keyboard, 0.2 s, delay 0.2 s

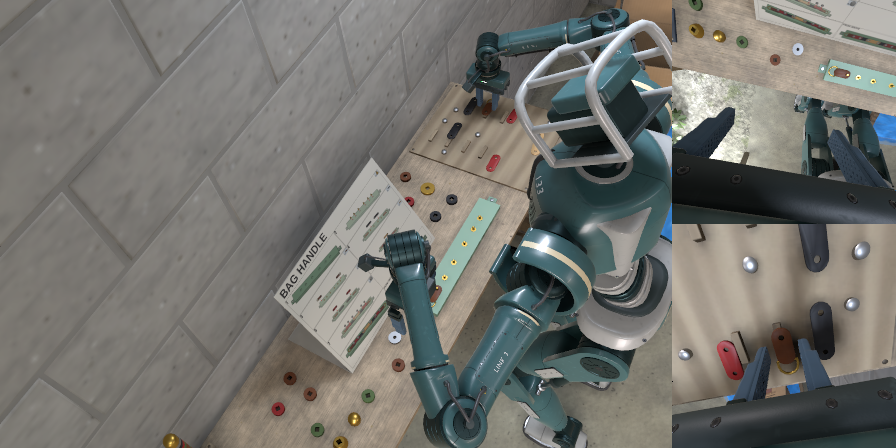R 165 1458 1378, -1 100 -1, -85 -1 53, 34. L -69 1200 620, 0 100 0, 54 0 84, 110. Base. Camera 1493, -16 81 56, 98 19 0

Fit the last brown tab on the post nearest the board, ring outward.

R> f2 s1
